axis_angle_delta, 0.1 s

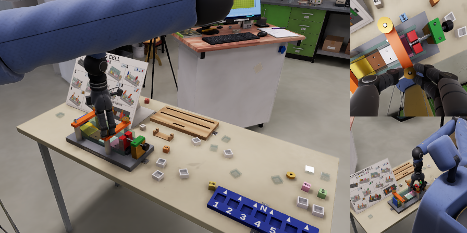R 508 -236 137, -2 -1 -100, -53 -85 1, 19, tips 0 -21 176, 15 21 177, -15 20 178. Base. Camera -103 -864 727, 75 40 -53, 48 -88 2

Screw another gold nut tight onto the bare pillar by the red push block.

position: 0.0 -0.1 -0.1; rotation: 0.00 0.00 -1.00 24.0; gripper: 0.4; thumb: 0.0 1.0 -0.3; index: 0.0 -1.0 -0.4; middle: 0.0 -1.0 -0.3
base: 0.0 0.0 0.0
